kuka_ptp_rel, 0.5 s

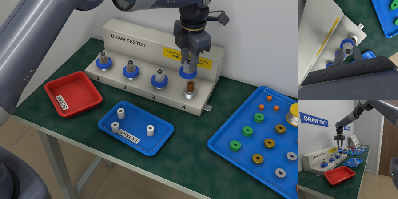R joints 16 61 47 0 72 -167, 653 -175 140, 1 -1 -100, -49 -87 0, 31. Torso joints 537. Base. Camera -19 -460 722, 60 37 -71, 53 -85 0

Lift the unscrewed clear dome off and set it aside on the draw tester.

PTP_REL {A1 -2.93, A2 6.04, A3 -2.51, A4 -0.05, A5 -3.52, A6 0.44}
GRIP(26.8)
